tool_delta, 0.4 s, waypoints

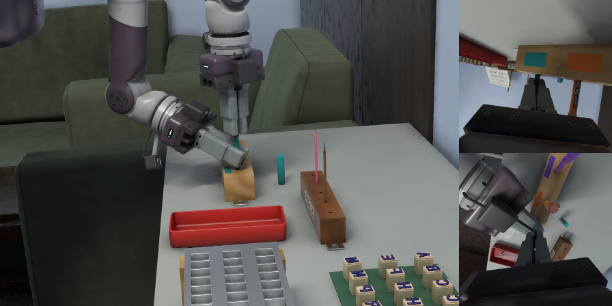R -10 347 1212, 0 100 0, 83 0 55, 8. L -9 398 1211, 82 43 -37, 41 0 91, 9. Base. Camera 466, -2 31 95, 100 6 0

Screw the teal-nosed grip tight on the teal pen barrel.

R500500500500500500522 L500500500500500500491 B500499500
